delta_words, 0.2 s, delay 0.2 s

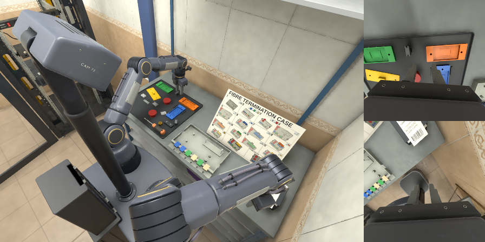R 244 651 203, 0 100 0, 28 0 -96, 26. L 1 810 973, 0 100 -1, 62 -1 -78, 37. Base. Camera 902, 2 76 65, 100 -2 0

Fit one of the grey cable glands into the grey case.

L left 16 down 21 away 58 ccw 8 B500500500
